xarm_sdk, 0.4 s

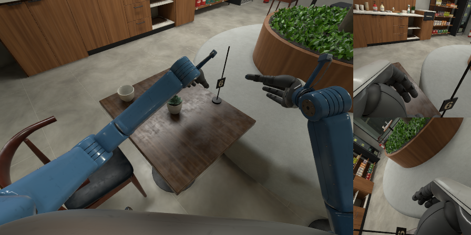R 741 -298 1019, 71 66 -26, 53 -73 -42, 136, tips 21 -15 175, 30 148 177, 6 149 178, -18 150 173, -40 147 146. L 832 -77 927, 32 -55 -77, -87 -50 0, 39, tips 21 -37 177, 30 -96 178, 6 -97 178, -18 -97 173, -39 -100 155. Camera 136 3 1428, 67 5 -74, 7 -100 0
right.set_servo_cartesian([741.2, -297.9, 1018.8, -121.3, -60.3, -19.0])
right.set_gripper_position(850)
right.move_thumb(21.2, -15.5, 175.3)
right.move_index(29.9, 148.4, 177.0)
right.move_middle(5.6, 149.1, 178.0)
right.move_ring(-17.8, 149.7, 172.7)
right.move_little(-39.9, 147.0, 145.9)
left.set_servo_cartesian([831.6, -77.3, 927.2, -180.0, -39.6, -59.9])
left.set_gripper_position(241)
left.move_thumb(21.4, -36.5, 177.0)
left.move_index(30.1, -96.4, 178.3)
left.move_middle(5.9, -96.6, 177.8)
left.move_ring(-17.5, -97.0, 172.7)
left.move_little(-39.1, -99.8, 155.2)

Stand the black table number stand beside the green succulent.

right.set_servo_cartesian([741.3, -297.7, 1018.7, -121.4, -60.4, -19.0])
left.set_servo_cartesian([845.0, -102.2, 911.8, -179.9, -39.6, -59.9])
left.set_gripper_position(240)
left.move_index(30.0, -96.5, 178.3)
left.move_ring(-17.6, -96.5, 172.7)
left.move_little(-39.1, -99.6, 155.1)
